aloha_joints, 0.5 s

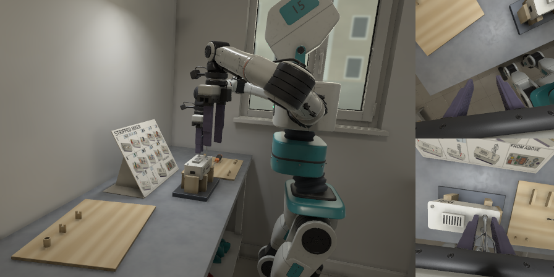R joints 103 28 -105 97 -79 80 68, 461 -106 168, -1 0 -100, -4 -100 0, 30. L joints 133 74 -106 124 -66 104 33, 324 317 308, 0 -1 -100, -31 -95 1, 55. Torso joints 374. Base. Camera 167 1175 486, 19 -96 -20, -98 -21 6
[2.318, 1.292, -1.851, 2.167, -1.146, 1.814, 0.582, 0.43, 1.793, 0.492, -1.832, 1.692, -1.382, 1.396, 1.195, 0.24, 0.374, 0.000, 0.000, 0.000]

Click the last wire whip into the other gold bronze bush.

[2.318, 1.292, -1.851, 2.166, -1.146, 1.814, 0.581, 0.43, 1.777, 0.491, -1.840, 1.694, -1.398, 1.379, 1.199, 0.16, 0.374, 0.000, 0.000, 0.000]
